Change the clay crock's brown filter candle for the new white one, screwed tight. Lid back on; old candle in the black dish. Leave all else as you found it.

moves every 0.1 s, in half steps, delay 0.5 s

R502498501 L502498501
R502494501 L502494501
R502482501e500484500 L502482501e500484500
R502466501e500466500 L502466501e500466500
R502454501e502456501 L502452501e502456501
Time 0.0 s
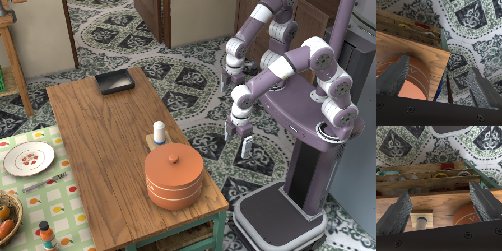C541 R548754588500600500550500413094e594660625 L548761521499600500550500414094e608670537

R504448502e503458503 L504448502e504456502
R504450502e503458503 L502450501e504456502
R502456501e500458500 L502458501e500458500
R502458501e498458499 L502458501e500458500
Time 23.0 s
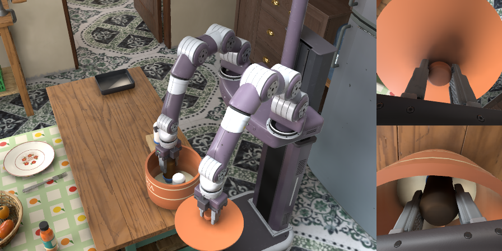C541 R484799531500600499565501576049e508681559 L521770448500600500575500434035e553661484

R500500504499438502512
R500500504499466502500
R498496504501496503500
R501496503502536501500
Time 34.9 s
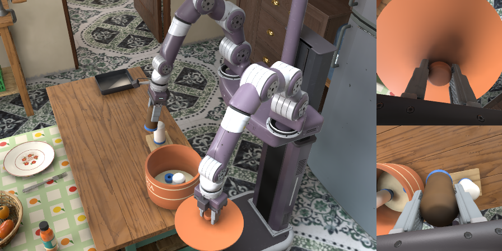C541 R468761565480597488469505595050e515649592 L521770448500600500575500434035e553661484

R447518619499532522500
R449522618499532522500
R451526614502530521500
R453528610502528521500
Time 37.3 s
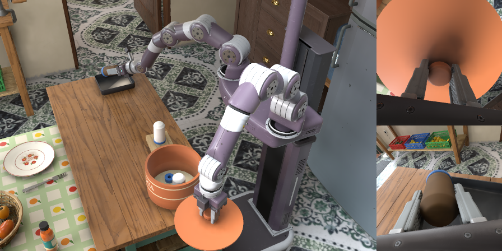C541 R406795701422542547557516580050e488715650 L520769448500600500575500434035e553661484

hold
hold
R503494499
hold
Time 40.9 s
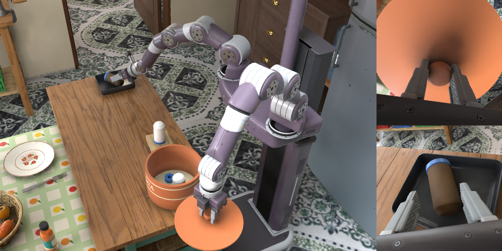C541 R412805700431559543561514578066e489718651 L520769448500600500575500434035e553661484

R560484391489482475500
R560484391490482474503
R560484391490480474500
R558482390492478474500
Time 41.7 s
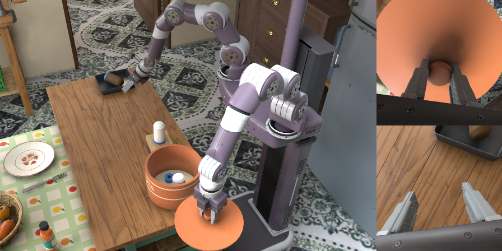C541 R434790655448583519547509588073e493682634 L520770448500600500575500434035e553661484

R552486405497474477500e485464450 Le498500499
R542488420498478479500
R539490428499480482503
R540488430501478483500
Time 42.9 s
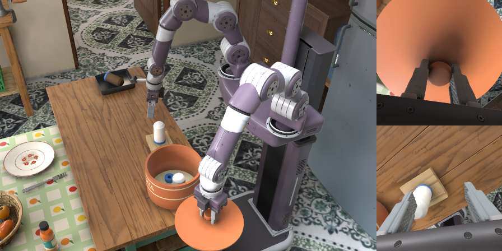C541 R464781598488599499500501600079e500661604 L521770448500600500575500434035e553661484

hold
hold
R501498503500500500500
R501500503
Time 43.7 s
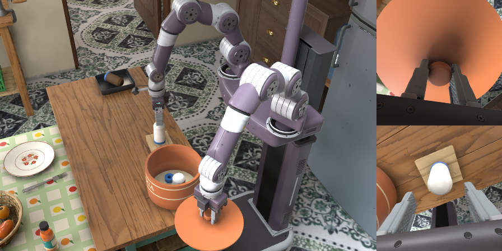C541 R472779585500600500484500599079e503660595 L520770448500600500575500434035e553661484

R502560505
R501550503
R504538502
R504526502499500502460
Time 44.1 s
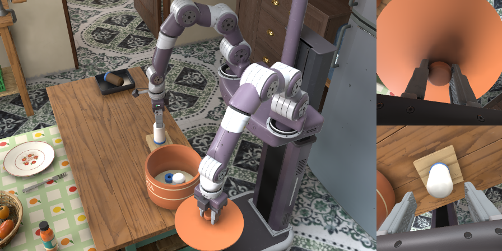C541 R472783585500600500485500599079e501662594 L521770448500600500575500434035e553661484

R503512503499500502460
R501502503499500502460
R499498502500500500490
R499496502500500500490
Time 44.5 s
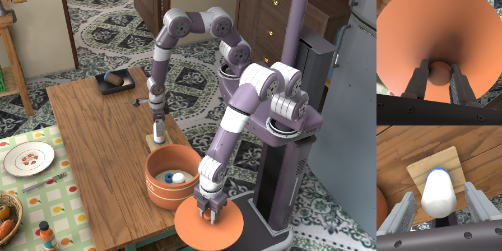C541 R472796585500600500485500599079e495672592 L520770448500600500575500434035e553661484

R499488502499500502490
R501474503
R501460503
R504450502
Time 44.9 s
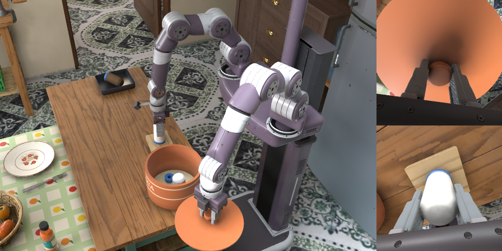C541 R472799585500600500485500599049e493675591 L521770448500600500575500434035e553661484

R504430495501498498500
R504408486501496498500
R506394476500492500500
R511394466498488499500
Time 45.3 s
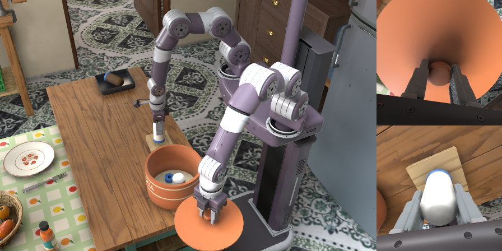C541 R472795585499600500485500599049e494673592 L520770448500600500575500434035e553661484

R517408444499482497500
R523428420501476498500
R525456401500472500500
R527480391498468499500
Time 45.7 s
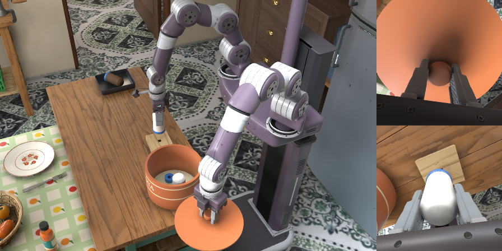C541 R472779583499600500483499599049e502662593 L520770448500600500575500434035e553661484

R529498388498466499500
R529506388498466499500
R528508399498470499500
R526506413498474499500
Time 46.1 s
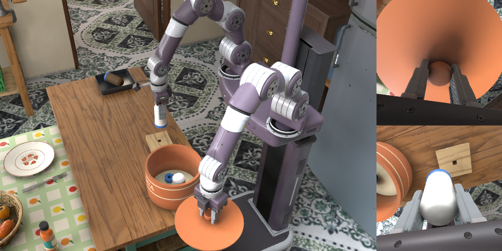C541 R476761568499600501469499595049e514651591 L521770448500600500575500434035e553661484

R518504436497480501500
R512502459497488501500
R506498483498494499500
R503498497
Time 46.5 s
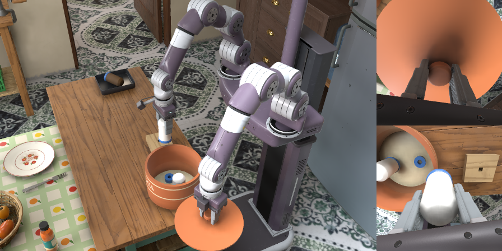C541 R481761544500600501447499585049e517654579 L520770448500600500575500434035e553661484

hold
hold
hold
hold
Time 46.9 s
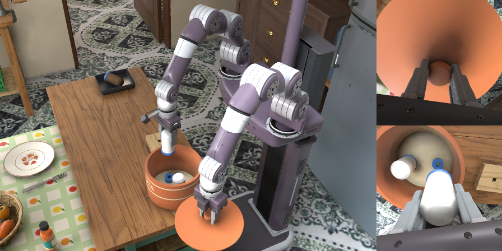C541 R484762531500600501437499577049e518658571 L521770448500600500575500434035e553661484

R502498505
R501498507
hold
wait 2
R501508503
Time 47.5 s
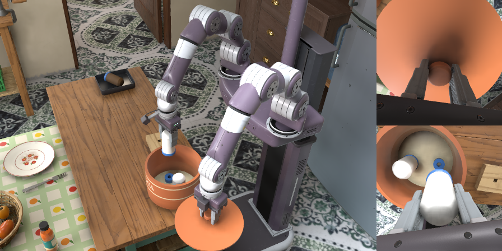C541 R484762531500600500436500577049e518658570 L521770448500600500575500434035e553661484

R501524503
R501544503
R499560502
R499578502
R501588503
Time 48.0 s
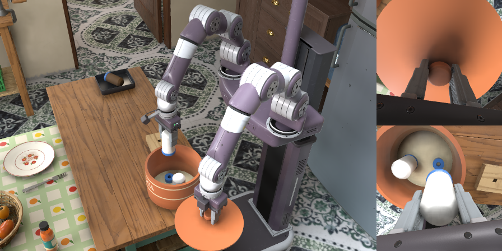C541 R484762531500600500436500577049e518658570 L521770448500600500575500434035e553661484

R503582503
R503566503
R501546503
R502530505
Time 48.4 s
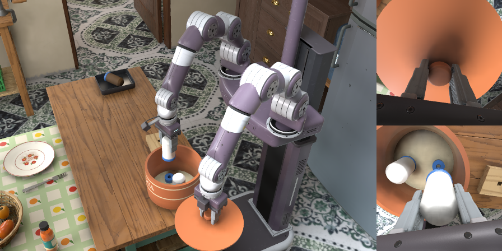C541 R484772531500600501436500577049e515664567 L521770448500600500575500434035e553661484

R502522505
R501518503
R501516503
R501512503
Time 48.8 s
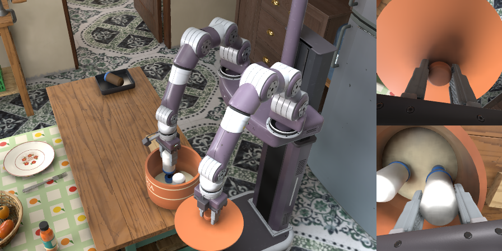C541 R484790531500600501436500577049e511676561 L520770448500600500575500434035e553661484

R501506503
R500504504499506502500
R500504504499538502500
R500504504499574502500
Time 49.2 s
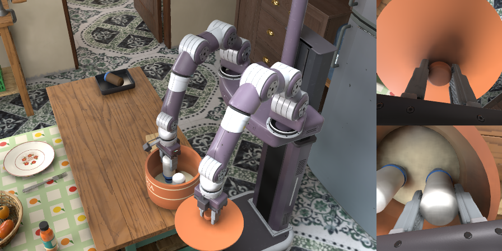C541 R484796531500600501436500577049e509681560 L521770448500600500575500434035e553661484

R500504504499600502500
R500504504501614503500
R500504504501620503500
R500504504501620503500
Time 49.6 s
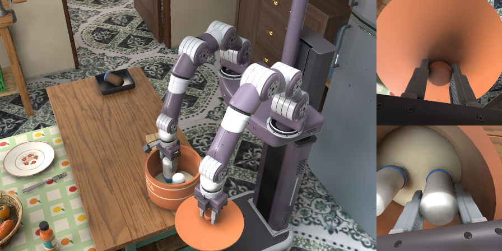C541 R484798531500600500437500578049e509682559 L521770448500600500575500434035e553661484

R500502504502620501500
R500502504504620502500
R500502504504618502500
R500502504504620502500
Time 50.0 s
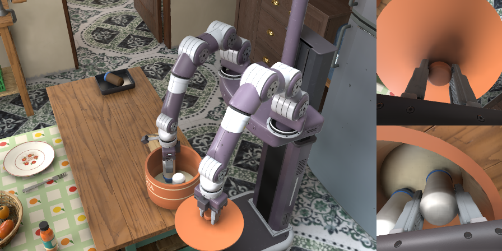C541 R484798531500600500490500599049e509682560 L521770448500600500575500434035e553661484

R500502504504622502500
R500502504503620499500
R498502504503620499500
R498502504503620499500
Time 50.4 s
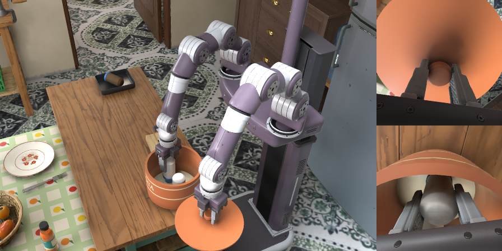C541 R484798531500600499571501570049e509682560 L521770448500600500575500434035e553661484

R498502504503620499500
R498502504503620499500
R498502504503620499500
R498502504503620499500
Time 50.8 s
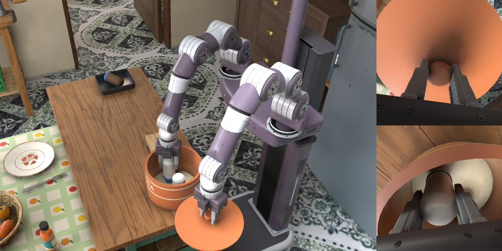C541 R484798531500600499597500477049e509682560 L521770448500600500575500434035e553661484

R498502504501622498500
R498502504501622498500
R500502504501620498500
R500502504501620498500
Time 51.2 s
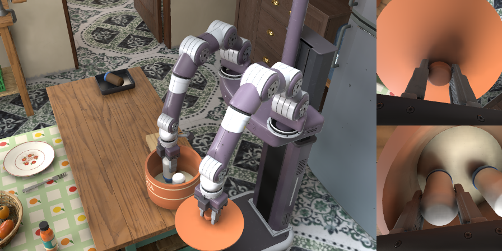C541 R484798531499600499543500410049e509682560 L521770448500600500575500434035e553661484

R500502504501620498500
R500500504501620498500
R500500504500620500500
R500500504500614500500
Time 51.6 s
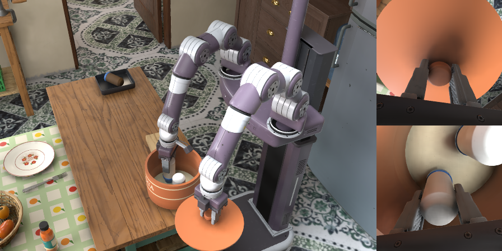C541 R484798531499600500456499410049e509682560 L521770448500600500575500434035e553661484

R500500504500590500500
R500500504500562500500
R500500504500534500500
hold
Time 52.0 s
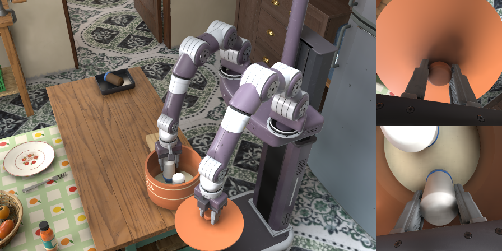C541 R484798531499600500405499468049e509682559 L521770448500600500575500434035e553661484

hold
R500502504500502500512
hold
R500502504500500500500
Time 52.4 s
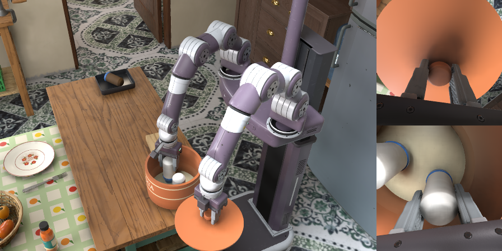C541 R484798531500600500410500544049e509682560 L521770448500600500575500434035e553661484

hold
R502498501500494500500
R502498501500462500500
R501498503498426499500
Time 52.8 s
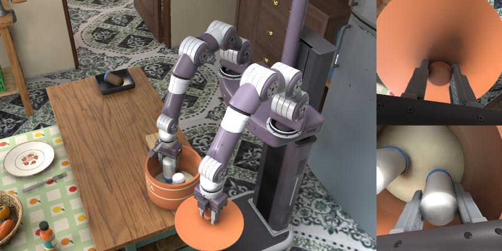C541 R484798531500600500413500549051e509682560 L521770448500600500575500434035e553661484

R500498504498402499500
R500500504500388500500
R503498503500382500500
R503498503498382499500
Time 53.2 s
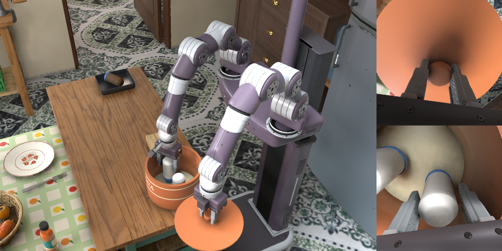C541 R484799531500600500412500548061e509683559 L520770448500600500575500434035e553661484

R501498503498382499500
R501498503501382498500
R501498503501380498500
R501498503498382499500
